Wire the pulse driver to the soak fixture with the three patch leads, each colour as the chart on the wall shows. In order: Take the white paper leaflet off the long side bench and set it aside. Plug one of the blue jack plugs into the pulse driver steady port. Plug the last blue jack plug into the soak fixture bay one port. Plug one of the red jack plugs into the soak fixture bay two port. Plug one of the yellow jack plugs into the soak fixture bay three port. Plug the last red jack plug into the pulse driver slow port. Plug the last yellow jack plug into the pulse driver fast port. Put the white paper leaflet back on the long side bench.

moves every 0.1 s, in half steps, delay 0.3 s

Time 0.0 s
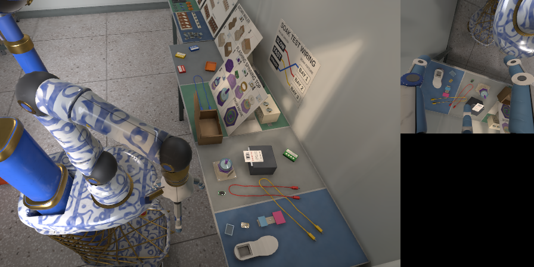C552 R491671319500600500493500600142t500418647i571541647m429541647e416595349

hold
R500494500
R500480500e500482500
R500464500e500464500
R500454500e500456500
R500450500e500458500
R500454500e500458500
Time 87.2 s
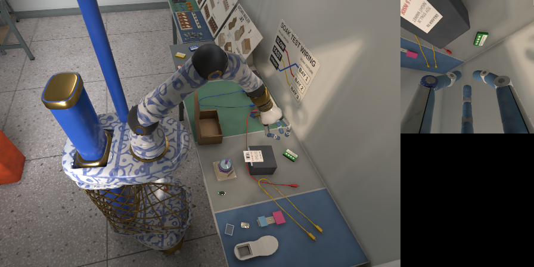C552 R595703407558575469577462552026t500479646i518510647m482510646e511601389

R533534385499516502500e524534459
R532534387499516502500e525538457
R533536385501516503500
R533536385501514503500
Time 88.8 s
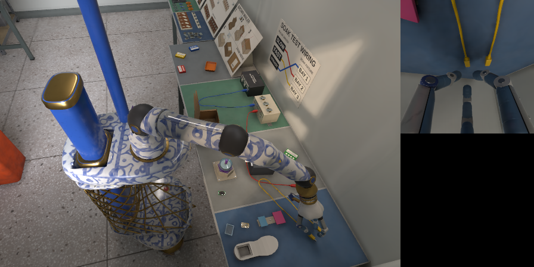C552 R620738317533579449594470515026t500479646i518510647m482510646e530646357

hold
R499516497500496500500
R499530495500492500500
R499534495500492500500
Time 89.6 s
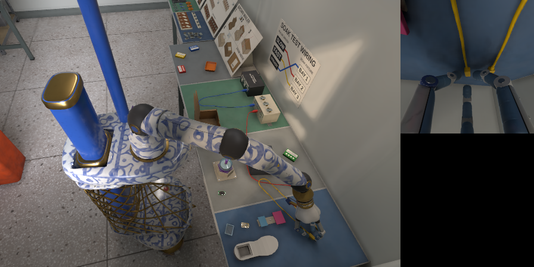C552 R620746317536579450593470519026t500479646i518510647m482510646e531650357

Rt500499501
Rt500501501i497498500m502499500
Rt500507501i495497500m504498500
Rt500504500
Rt500505500i495497500m504498500
Rt500504500i496498500m504498500
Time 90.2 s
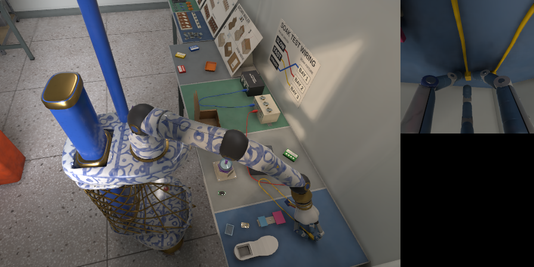C552 R620747316536579450593469520024t500480646i517510647m482510646e531651357

Rt500499500i499500499m504498500
Rt500503498i494496496m504497498
Rt500510495i485490491m511493493
R500500500t500517491i479486486m518490487
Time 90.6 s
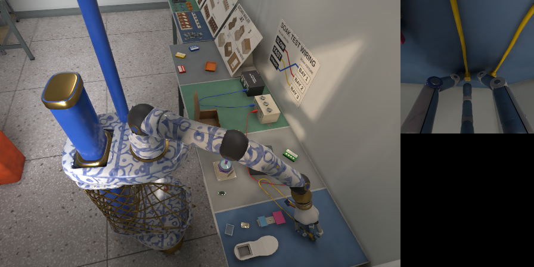C552 R620747317536579450593469520014t500486647i513508648m487508647e531651357

Rt500515492i483487488m513493491
Rt500511494i487488491m504498498
Rt500512494i486487490m501499500
Ri485486489
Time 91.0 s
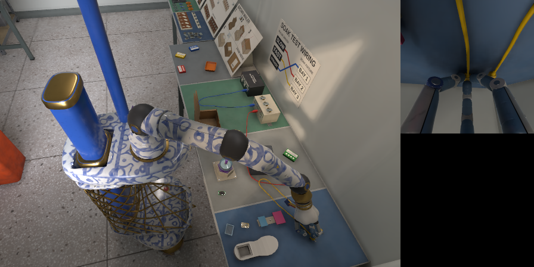C552 R620747317536579450593469520004t500488646i509508646m495503642e531651357

Rt500513493i485485488m502499499
R500498500i485484488
R499482502
R498464503t500514492i484483487e491474492
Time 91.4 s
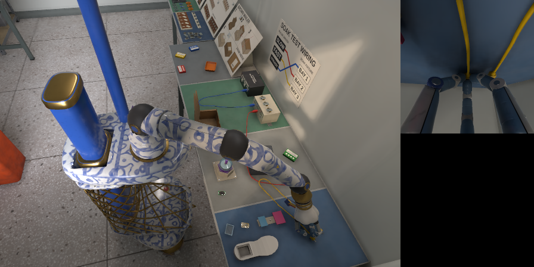C552 R620747317536579450593469520003t500488646i510508646m497502641e531651357

R495456504
R496462502i485482487m502499500
R499476502
hold
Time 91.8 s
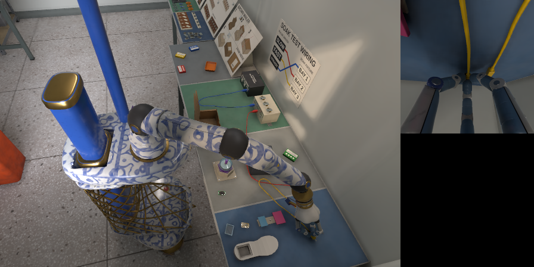C552 R620744317536579450593469520003t500488646i510508646m497502640e530648356

Ri485481486m501500500
hold
R500496500
R499474509500498500500t501515491i485480486m500501501
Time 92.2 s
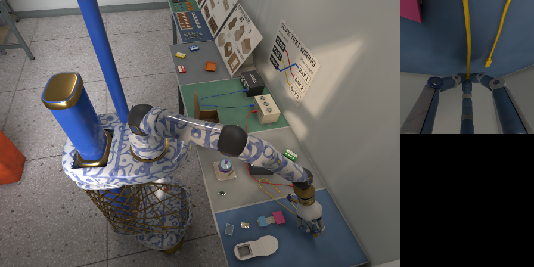C552 R620738318536579450593469520003t500488646i510508646m497502641e529644356

R498450522498494499500t501513493i487482488m497503503
R501446554498486499500
R507454583497478498500t501515492i486481487m499501502
R509462598498472496500t501514492i487482488e493450531
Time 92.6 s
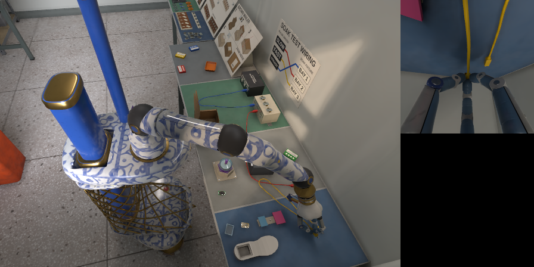C552 R620738318536579450593469520003t500488646i510507646m497502641e529642356

R510468601498472496500t501514492m500499499e490456529
R509468603498472496500i486481487m501498498e492460533
R506470604498472496500t501514492i487482488m500499499e492464533
R501476605499470497500t501514492
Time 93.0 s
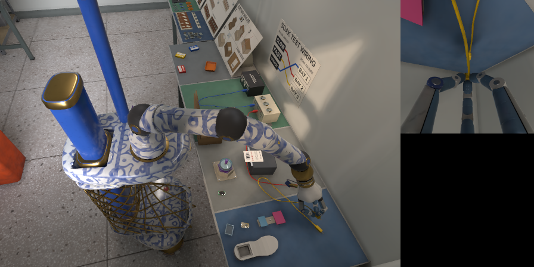C552 R621726334545577455588468534005t500488646i510507646m495504644e526630362

R494484601498468499500t501514492m499501501
R487492604498466499500
R481500603500468500500
R475506601500468500500e494484515
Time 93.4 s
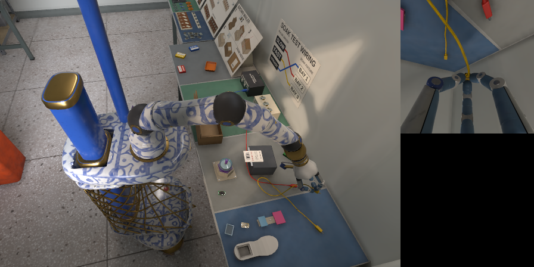C552 R623720354555575463580466551004t500488646i510507646m495503643e524622369

R472508602500466500500t501514492
R471508599500466500500t501515492i486482487m502499499
R470508598502468501500t501514492i486482488m500499500
R467510599502468501500t501514492
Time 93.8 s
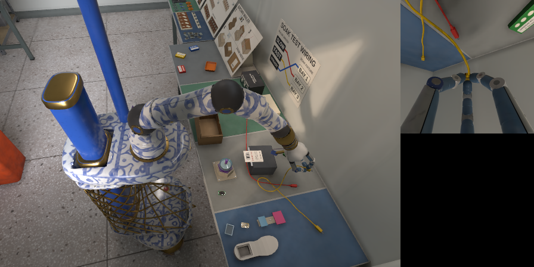C552 R619719379564574479562467571005t500488646i510507646m494504643e523617374

R464510600500470500500t501514492
R462510599500470500500
R461508598500472500500
R458508594500474500500t501515491i486482487m502499499
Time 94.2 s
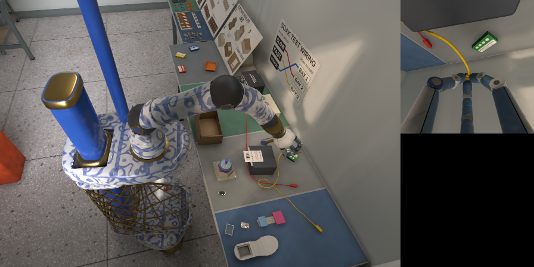C552 R613721399566574493546467582005t500488646i510507646m494504643e522615377

R453510595502474501500t501514492i487482488m501500500
R446512596502480501500t501514492
R437510598502486501500t501514492
R427510599
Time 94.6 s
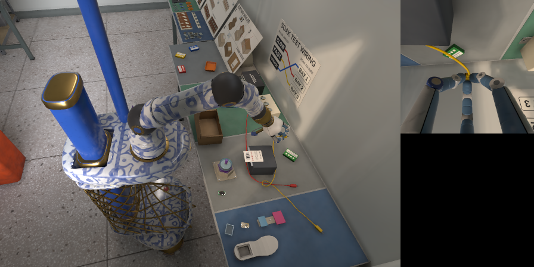C552 R605723421567574507527467590005t500488646i510507646m494503643e523616381

R422512593499498502500
R422514593
R432518588t501514492i485483487m501499499
R467528564502500497500t501517490i483482485m503497497
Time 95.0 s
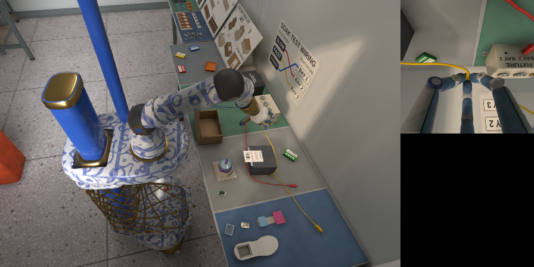C552 R590726445565574516515466593005t500488645i510507646m494504643e525617388

R505534535502500492500t501514492i486483488m499500500
R512524514504500493500t501514492i485483487m499500500
R505508503502500497500t501516491i483481486m501499500
Rt501515492i485482487m500500501
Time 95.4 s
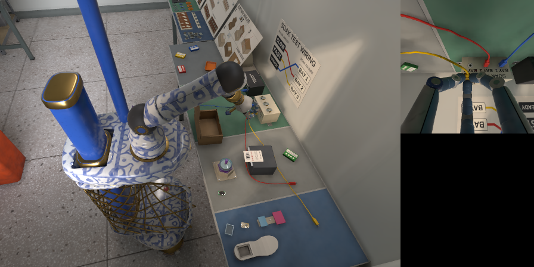C552 R577730462565574516515467593004t500487645i510507646m495503643e527622400

Rt501514492i486483488m498501501
Rt501514492
Rt501514492
Rt501511494i488487491m505497496
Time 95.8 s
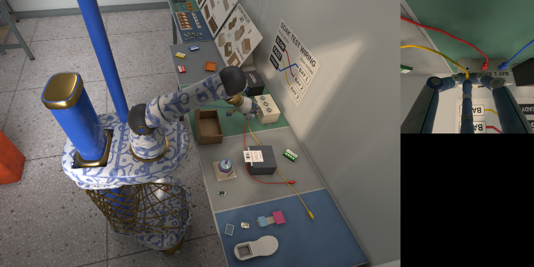C552 R579733464568572517513465593004t500488645i510507646m495503643e530626401

Rt501509496i491490494m503498498
hold
Rt501510495i490486492m499501501
Rt501513493i488485490m502500499
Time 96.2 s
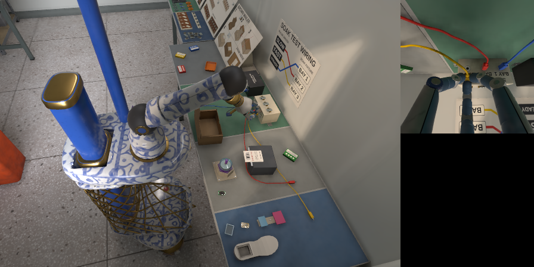C552 R579733464568572517513465593005t500488645i510507646m494503643e530626401

R500502500t501513493i487484489m503499498
R503520502499500502500t501513493
R508536502498498503500t501513493
R508536502t501513493m501499500
